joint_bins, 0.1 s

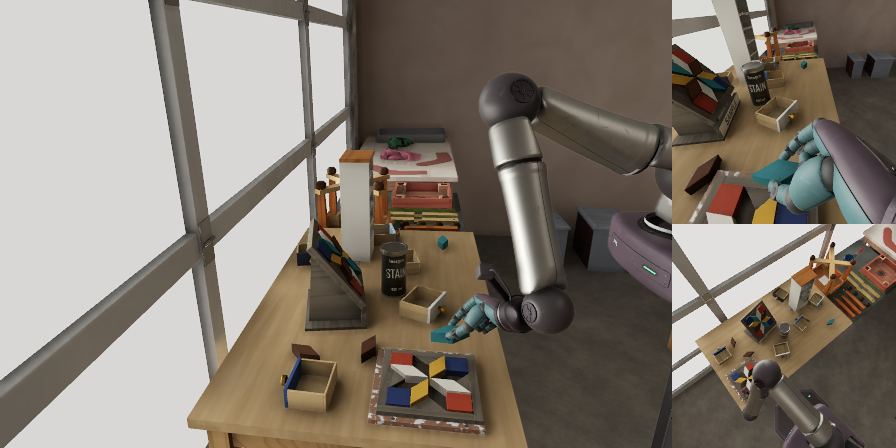R joints 2 69 33 115 78 -85 50, 465 9 89, 66 -21 -73, -27 -96 3, 15, tips 15 26 124, 15 68 125, 6 44 63, -11 43 56, -22 42 51. Torso joints 807. Base. Camera 635 830 628, 6 -93 -35, -100 -5 -4

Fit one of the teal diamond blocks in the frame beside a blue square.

123 131 128 125 127 127 126 1 128 128 128 128 128 128 128 128 128 128 128 128 128 128 128 128 128 128 128
